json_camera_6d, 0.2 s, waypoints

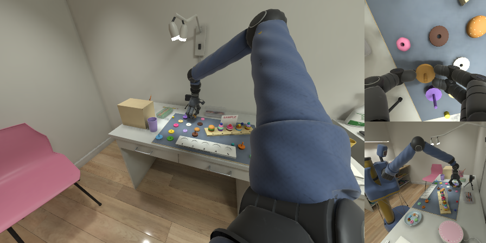R 96 -41 1020, -1 85 52, -63 40 -67, 33, tips 0 -30 158, 15 26 160, -15 25 160. Base. Head -37 31. Camera 535, 0 -85 -52
{"arm": {"position": [0.096, -0.041, 1.020], "rotation": [0.779, 0.331, -0.532, -0.627, 0.403, -0.667], "gripper": 0.033, "thumb": [0.000, -0.030, 0.158], "index": [0.015, 0.026, 0.160], "middle": [-0.015, 0.025, 0.160]}, "base": [0.000, 0.000, 0.000], "head": [-0.650, 0.540]}

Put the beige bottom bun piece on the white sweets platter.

{"arm": {"position": [0.083, -0.028, 0.976], "rotation": [0.816, 0.299, -0.495, -0.578, 0.426, -0.696], "gripper": 0.018, "thumb": [0.000, -0.027, 0.157], "index": [0.015, 0.023, 0.159], "middle": [-0.015, 0.024, 0.160]}, "base": [0.000, 0.000, 0.000], "head": [-0.647, 0.542]}
